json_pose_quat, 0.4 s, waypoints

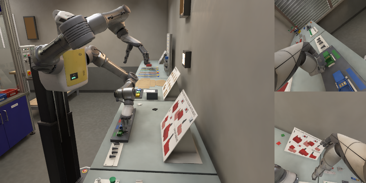R 541 -24 1335, 0 0 -100, 100 0 0, 104, tips 9 -10 133, 25 112 135, 7 113 135, -11 113 131. L 454 -17 903, 1 -4 -100, -21 98 -4, 6, tips 16 -35 134, 17 -67 135, 7 -47 75, -10 -43 69. Base. Camera 878 -979 1475, -31 90 -30, 95 32 -3
{"right": {"position": [0.541, -0.024, 1.335], "rotation": [0.000, -0.707, -0.707, 0.001], "gripper": 0.104, "thumb": [0.009, -0.010, 0.133], "index": [0.025, 0.112, 0.135], "middle": [0.007, 0.113, 0.135], "ring": [-0.011, 0.113, 0.131]}, "left": {"position": [0.454, -0.017, 0.903], "rotation": [0.001, -0.105, 0.994, -0.022], "gripper": 0.006, "thumb": [0.016, -0.035, 0.134], "index": [0.017, -0.067, 0.135], "middle": [0.007, -0.047, 0.075], "ring": [-0.010, -0.043, 0.069]}, "base": [0.000, 0.000, 0.000]}

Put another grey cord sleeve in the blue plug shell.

{"right": {"position": [0.541, -0.024, 1.334]}, "left": {"position": [0.464, -0.078, 0.934], "rotation": [0.000, -0.110, 0.994, -0.023], "gripper": 0.009, "thumb": [0.015, -0.033, 0.134], "index": [0.016, -0.069, 0.135], "middle": [0.006, -0.047, 0.080], "ring": [-0.011, -0.043, 0.071]}}
